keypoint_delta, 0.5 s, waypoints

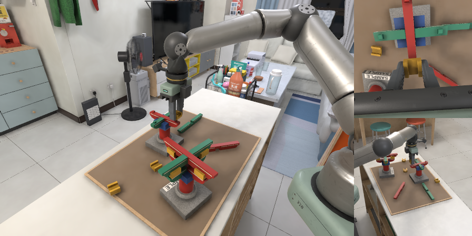R 2 346 583, 0 100 0, 59 0 81, 29. Camera 1283, 1 53 85, 100 -1 0

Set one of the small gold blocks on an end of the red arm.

R499506500507500509495500492
